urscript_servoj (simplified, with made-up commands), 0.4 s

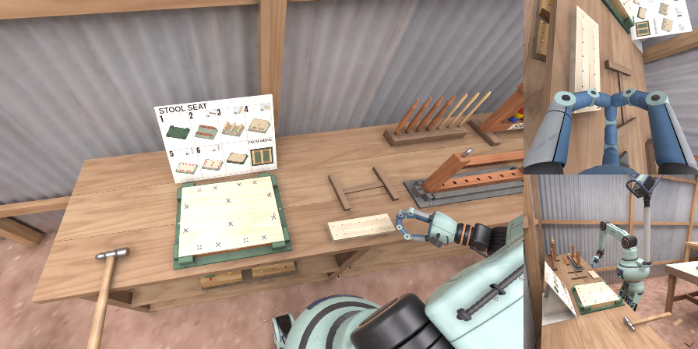R joints 71 59 105 61 74 -111, 282 -291 866, 63 63 -46, 77 -44 47, 0, tips 0 -7 133, 7 4 133, -7 4 133. Torso joints 309. Base. Head -10 54. Camera 41 197 1552, 58 -10 -81, -17 -99 0
servoj([1.2454, 1.0346, 1.8298, 1.0585, 1.2901, -1.9348])
rq_move(255)
set_thumb([0.000, -0.007, 0.133])
set_index([0.007, 0.004, 0.133])
set_middle([-0.007, 0.004, 0.133])
set_torso([0.309])
set_base([0.000, 0.000, 0.0000])
set_head([-0.1697, 0.9477])

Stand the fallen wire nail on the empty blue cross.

servoj([1.2743, 1.2360, 1.6697, 1.0900, 1.5607, -1.9811])
set_thumb([0.000, -0.004, 0.130])
set_index([0.001, 0.001, 0.129])
set_middle([-0.002, 0.001, 0.130])
